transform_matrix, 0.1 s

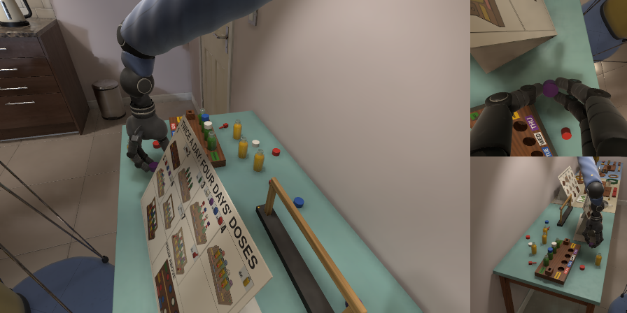R 498 -110 64, 0 0 -100, -72 70 0, 19, tips 0 -21 175, 15 21 177, -15 20 177. Camera 337 -680 543, 51 59 -62, 79 -62 6
matrix: -0.696 -0.718 -0.001 0.498 -0.718 0.696 0.004 -0.110 -0.002 0.003 -1.000 0.064; gripper: 0.019; thumb: 0.000 -0.021 0.175; index: 0.015 0.021 0.177; middle: -0.015 0.020 0.177

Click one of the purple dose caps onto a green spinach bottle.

matrix: -0.696 -0.718 -0.002 0.541 -0.718 0.696 0.003 -0.107 0.000 0.004 -1.000 0.091; gripper: 0.004; thumb: 0.000 -0.002 0.167; index: 0.015 0.005 0.172; middle: -0.015 0.005 0.172
